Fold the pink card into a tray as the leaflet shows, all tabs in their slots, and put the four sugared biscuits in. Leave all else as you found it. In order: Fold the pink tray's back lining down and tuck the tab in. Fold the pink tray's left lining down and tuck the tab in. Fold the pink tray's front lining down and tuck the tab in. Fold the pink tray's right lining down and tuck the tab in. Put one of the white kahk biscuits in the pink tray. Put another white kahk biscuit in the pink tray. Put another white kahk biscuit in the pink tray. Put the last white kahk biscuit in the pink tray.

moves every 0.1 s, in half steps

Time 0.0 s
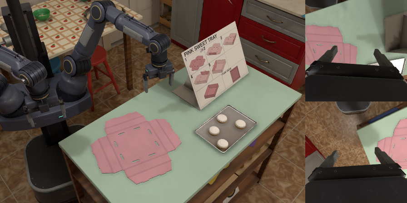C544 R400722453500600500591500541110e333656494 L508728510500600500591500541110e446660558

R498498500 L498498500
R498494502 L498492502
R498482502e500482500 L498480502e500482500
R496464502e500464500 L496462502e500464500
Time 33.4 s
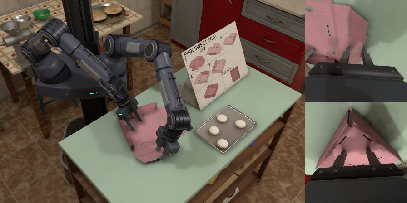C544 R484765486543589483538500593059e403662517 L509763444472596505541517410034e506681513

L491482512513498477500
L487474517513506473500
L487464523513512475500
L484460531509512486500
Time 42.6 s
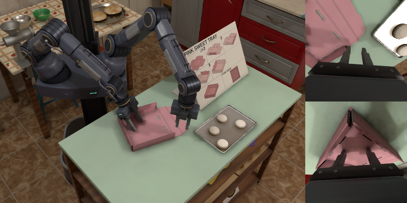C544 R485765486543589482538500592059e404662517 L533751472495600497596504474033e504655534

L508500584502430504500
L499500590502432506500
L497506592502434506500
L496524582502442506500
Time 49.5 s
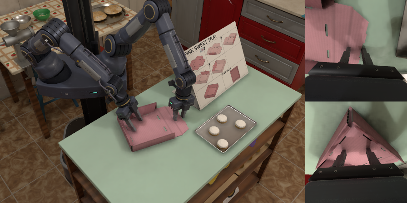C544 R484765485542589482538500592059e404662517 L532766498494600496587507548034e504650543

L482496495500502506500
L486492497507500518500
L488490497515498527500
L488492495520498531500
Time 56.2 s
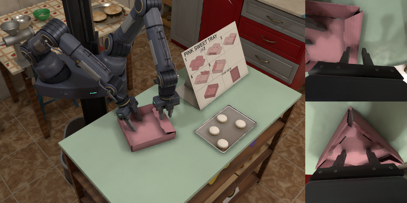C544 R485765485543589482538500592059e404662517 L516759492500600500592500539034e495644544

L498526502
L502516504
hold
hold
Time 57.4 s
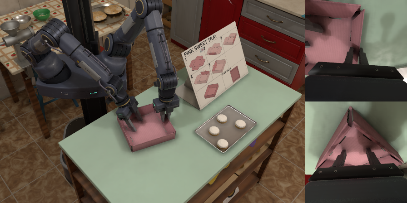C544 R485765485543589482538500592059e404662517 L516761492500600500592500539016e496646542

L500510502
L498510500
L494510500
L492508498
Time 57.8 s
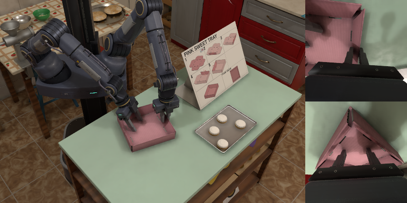C544 R485765485543589482538500592059e404662517 L516762492500600500592500539016e496646541

L488506497500500500497
L488504497
L490500499500502500516
hold
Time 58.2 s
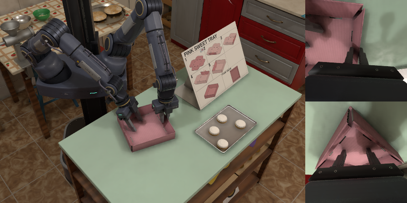C544 R485765485542589482538500592059e404662517 L515763491500600500592500539015e496646541

hold
hold
hold
hold
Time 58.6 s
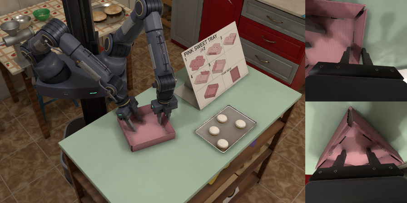C544 R485765485543589482538500592059e404662517 L514763491500600500592500538032e496646540

hold
hold
R496486504 L500480502
R490456505502502502500 L504462500500500500534
R474420501504504504500 L516450497
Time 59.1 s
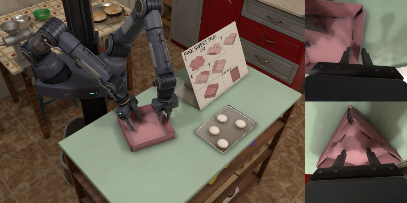C544 R484761485542589483539500592059e402660517 L515759491500600500592500538032e495645543

R448408501506506508500 L532452494
R412416496509508512500 L553464487500498500500
R384436498511510513500 L569482484
R368446495511512515500 L579494482500498500500
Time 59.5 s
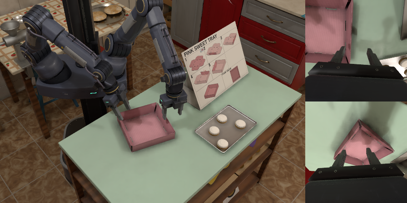C544 R471746485536592485543498590059e386648520 L523752489500600500592500539066e497645544

R366452497513512517500 L579500482
R362460497513512519500 L579502482500498498500
R360470495513514521500 L579502482500498498500
R360486495511514521500 L577500482
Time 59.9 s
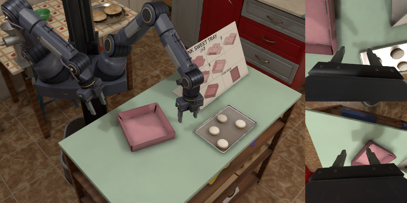C544 R439736484521597491553496585059e368640524 L542752484500600501592500540066e503652538

R360502495511514521500 L577500482500498500500
R356514495511514519500 L579502482
R362520497509512518500 L575502482498498498500
R372520496507510516500 L569500484498498498500
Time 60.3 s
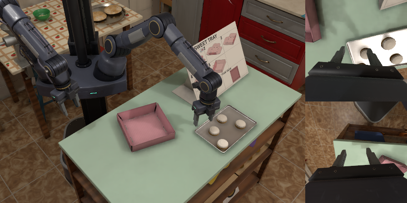C544 R414738483509600497560497580059e356637528 L557753480499600501591500541066e511663532

R392518497505508512500 L559500487
R412514498502506508500 L548500490
R436510499502504506500 L534500492
R466504500 L516498497
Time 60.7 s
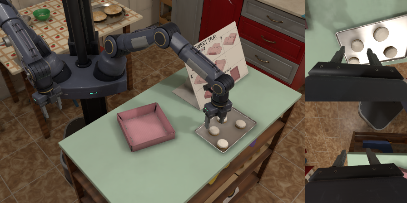C544 R392741483501600500565499576059e349637531 L570753477500600500591500542066e516672529

R486502501
R496500502
hold
L498498500
hold
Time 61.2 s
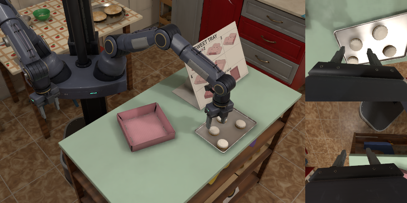C544 R390742482500600500565500576059e348637531 L571753476500600500591500542066e516673528

L498514500500498500500
L498540500
L498554502
L498546502
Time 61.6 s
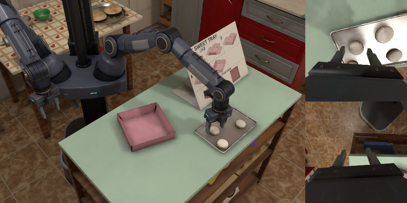C544 R390742482500600500565500576059e349637531 L571761476500600500591500543066e517676527

L498526502
L498510502
hold
hold
L498498502500500498479
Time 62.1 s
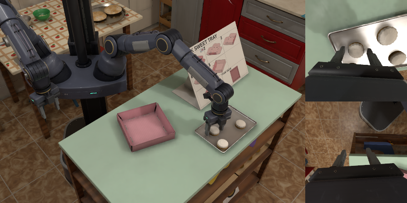C544 R390742482500600500565500576059e349637531 L571764476500600500591500543066e517677527

hold
hold
hold
hold
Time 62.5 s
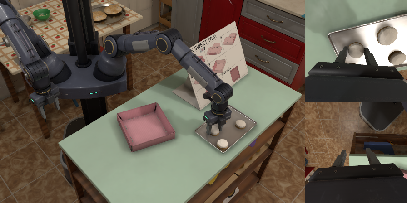C544 R390742482500600500565500576059e349637531 L571764476501600500591499543047e517677527

hold
L498486500
L498470500
L498448502
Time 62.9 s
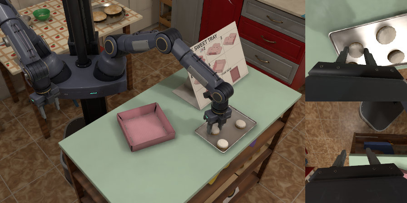C544 R390742482500600500565500576059e349637531 L571762476500600500591500543047e517676527

L496432502
L496438502
L498468500
L498490502
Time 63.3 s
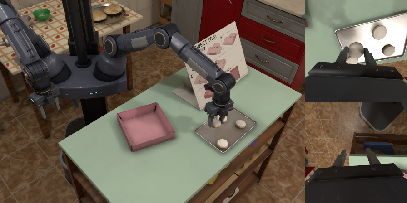C544 R390742483500600500565500576059e349637531 L571751476501600500591499542047e515672528

hold
hold
L498498502
L494498502
L470498504
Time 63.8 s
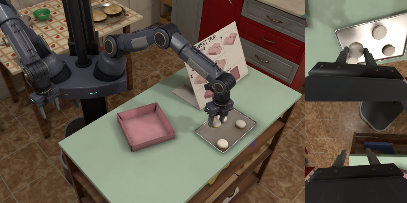C544 R390742482500600500565500576059e349637531 L570751476500600500591500543047e515671529

L440496507
L410494511
L393494513
L381494514
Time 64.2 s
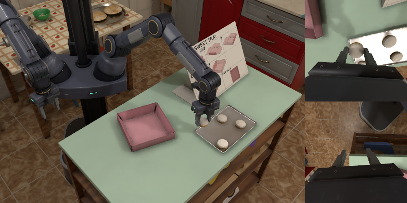C544 R390742482500600500565500576059e349637531 L557751478501600500591499542047e507659533

L377496514
L373496516
L371494517
L369494515
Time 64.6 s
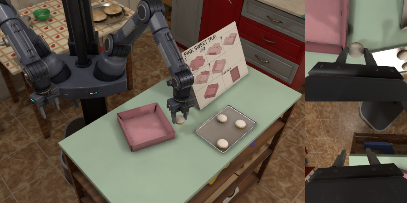C544 R390742482500600500565500576059e349637531 L528750481501600500590499543047e497647539

L371496515
L375496514
L375496514
L373504516
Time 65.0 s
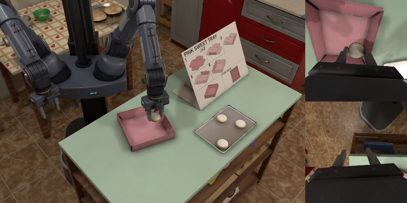C544 R390742482500600500565500576059e349637531 L501750484501600500590499543047e489641544

L381516516
L408538511
L446558507
L476558505
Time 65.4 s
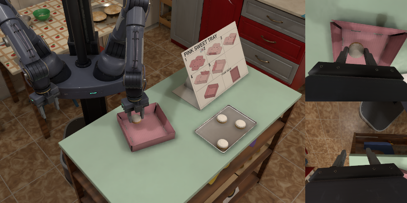C544 R390742482500600500565500576059e349637531 L482758486501600500590499543047e484641539

L492544502
L498526502
L500512502500500500519
L500502502
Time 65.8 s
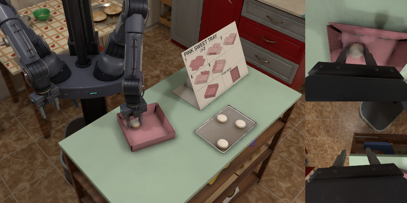C544 R390742482500600500565500576059e349637531 L481764487501600500590499543047e483643534

hold
hold
hold
hold
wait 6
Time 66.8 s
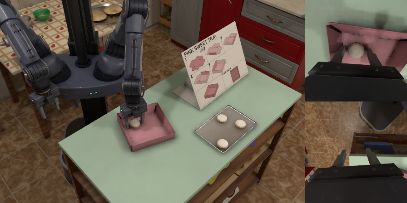C544 R390742482500600500565500576059e349637531 L481764487501600500590499543066e483643534

L504470504
L512444503498500500500
L544434506496500500500
L581444510496500498500
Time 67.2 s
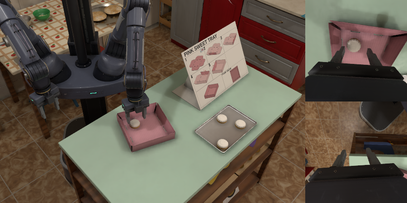C544 R390742482500600500565500576059e349637531 L483757487501600499591500542066e485640542

L611470512496500498500
L631490513494500496500
L639500515492500496500
L637500515492500496500
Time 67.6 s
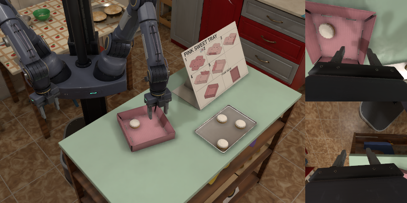C544 R390742482500600500565500576059e349637531 L511752489502600495591500542066e492641548

L639500515492500494500
L639500513492500494500
L637500513492500494500
L639500515490500495500
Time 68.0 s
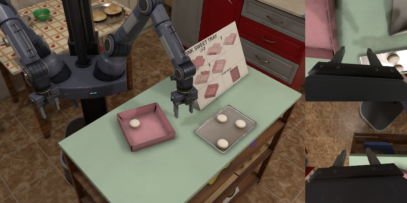C544 R390742482500600500565500576059e349637531 L541752492505599489591500542066e500645548

L639500515490500495500
L639500515492500494500
L621500512494500496500
L607500511496500496500
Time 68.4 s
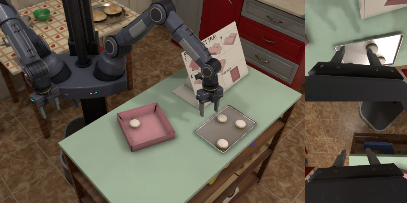C544 R390742482500600500565500576059e349637531 L569753494507598483591500542066e511655546

L585498510496500496500
L558498507
L530498504
hold
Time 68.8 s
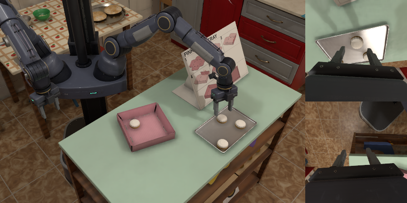C544 R390742482500600500565500576059e349637531 L583753495509598482591500542066e518662545

hold
L498496502
L498502502
L500528502
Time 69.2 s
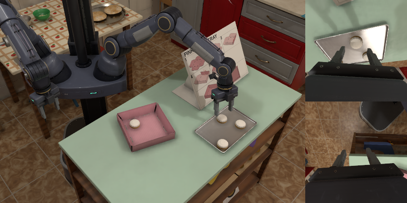C544 R390742482500600500565500576059e349637531 L583754495509598482591500542066e518662545

L498552500498498500500
L498554500
L498536500
L498518502
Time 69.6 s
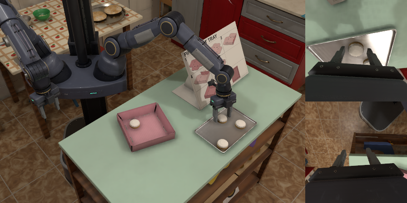C544 R390742482500600500565500576059e349637531 L583764495509598481590500543066e520666543

hold
hold
L498496502500500498479
hold
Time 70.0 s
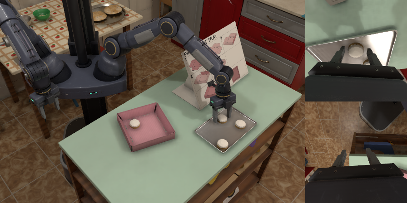C544 R390742482500600500565500576059e349637531 L583764495509598481590500543066e521666543

hold
hold
hold
hold
L498494500
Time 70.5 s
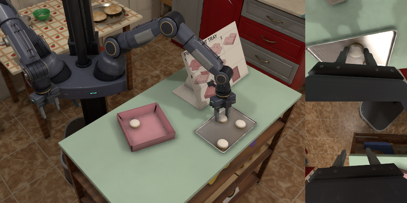C544 R390742482500600500565500576059e349637531 L583764495510598481590500543047e520666543

L498480500500500500497
L498462502
L498440502
L496430502
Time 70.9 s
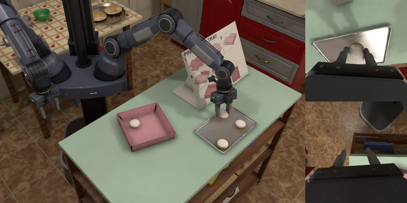C544 R390742482500600500565500576059e349637531 L583755495510598481590500543047e519663544

L498450500
L498480502
hold
hold
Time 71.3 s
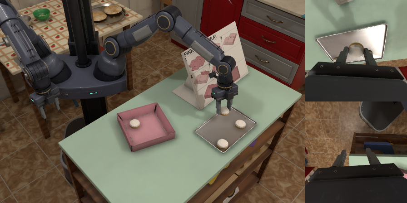C544 R390742482500600500565500576059e349637531 L583751495510598481590500543047e517661545

L472490493
L439484485
L409484475
L388492472
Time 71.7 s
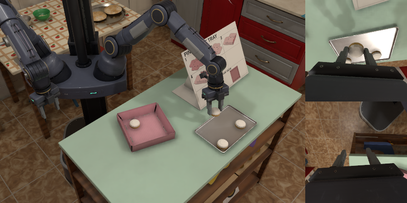C544 R390742482500600500565500576059e349637531 L569749491510598481590499543047e511655546

L376496466
L366498465
L366498465
L362498463
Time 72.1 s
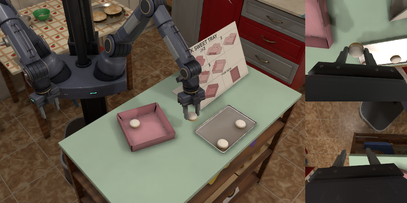C544 R390742482500600500565500576059e349637531 L542749484510598481590499543047e500646547

L364498463
L364498463e464484496
L368498467e466488492
L366498465e461490482
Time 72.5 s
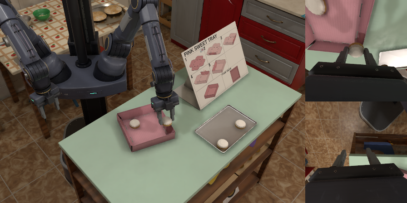C544 R390742482500600500565500576059e349637531 L513749476510598481590499543047e492642546

L368504465
L372516466
L403540475
L439560483
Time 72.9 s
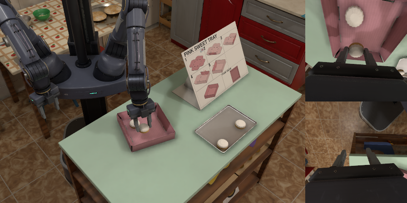C544 R390742482500600500565500576059e349637531 L490755470510598481590499543047e483641538

L472562493
L490548499
L500528502
L500512502498502500519
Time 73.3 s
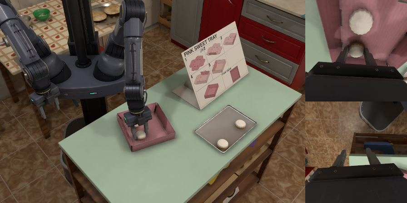C544 R390742482500600500565500576059e348637531 L488764469510598481590499543047e481645530

L500502502
L500500502500500500500
hold
hold
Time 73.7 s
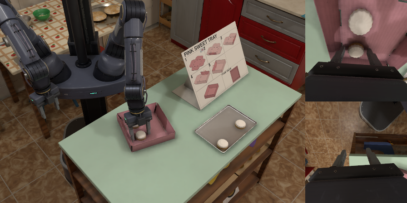C544 R390742482500600500565500576059e348637531 L488764469510598481590500543066e481646529

hold
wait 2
L502470502
L510442503500498500500
L543432510498492498500
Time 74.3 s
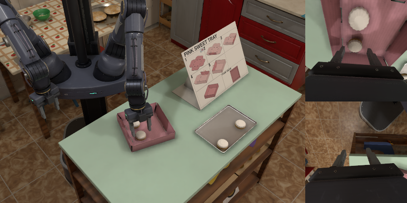C544 R390742482500600500565500576059e348637531 L490757469510598481590500544066e482643534

L579442516498488494500
L611466520498482492500
L629486521496478492500
L637498523494474490500
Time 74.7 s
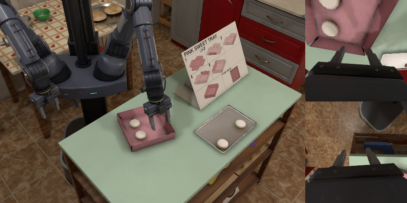C544 R390742482500600500565500576059e348637531 L515751473518596480583497556066e487642541

L637498523493474488500
L635498523491472488500
L635496523489472489500
L639496525489470487500
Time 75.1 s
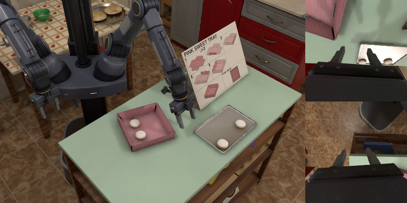C544 R390742482500600500565500576059e348637531 L544751478529593479569495572066e493645540

L633496523489472489500
L633496523487472489500
L635494525487474489500
L637496525487476489500
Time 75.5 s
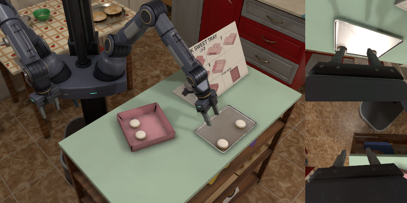C544 R390742482500600500565500576059e348637531 L573750482541589478553497585066e501651538

L633496523488478491500
L619496520490484493500
L605498519492488492500
L577506514496492494500
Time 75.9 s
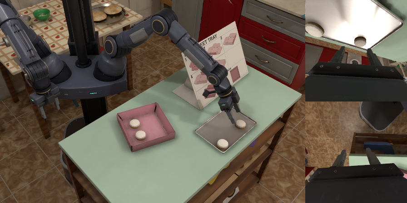C544 R390742482500600500565500576059e348637531 L596750486547585478544500590066e512660537

L550514507
L524510503498498498500
L506502502
hold
